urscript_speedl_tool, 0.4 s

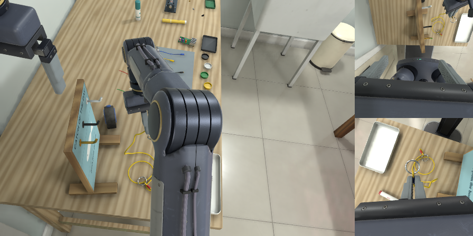R -10 629 376, 16 89 -44, -94 0 -33, 4. L -212 321 271, 0 100 0, 99 0 -15, 110. Camera 1589, 9 83 55, 99 -11 0

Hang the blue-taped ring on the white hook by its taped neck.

speedl(in_tool([0.008, 0.041, -0.072, -0.65, 0.28, 1.09]), a=5) # right
rq_move(255) # right
speedl(in_tool([0.000, 0.000, 0.000, 0.00, 0.00, 0.00]), a=5) # left
rq_move(0) # left
